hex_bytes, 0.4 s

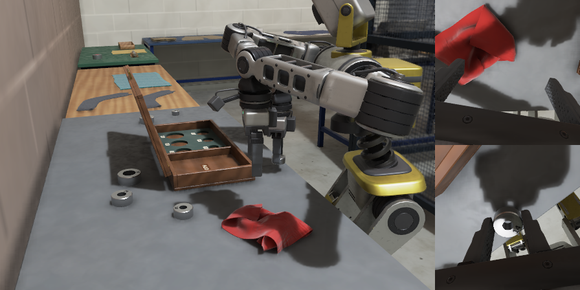R 159 426 1094, 1 100 0, 26 0 97, 37. L 73 338 849, 0 100 0, 0 0 100, 110. Base. Camera 470, -1 34 94, 100 2 0

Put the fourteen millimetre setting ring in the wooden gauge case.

A6398E63B800800800C07800800800800800800000800800800
